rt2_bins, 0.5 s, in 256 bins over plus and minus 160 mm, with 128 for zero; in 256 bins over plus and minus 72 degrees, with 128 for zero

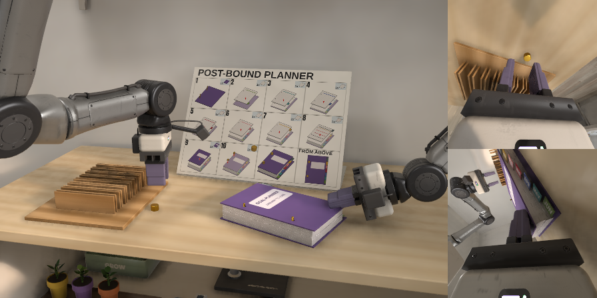R 145 -221 807, 44 84 -32, -15 -29 -95, 0. L 319 110 833, 0 0 -100, -95 30 0, 30. Base. Camera -636 216 1184, 92 -25 -29, -26 -96 -1

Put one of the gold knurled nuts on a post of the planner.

0 128 128 128 128 128 128 255 121 132 89 128 128 128 174 128 128 128
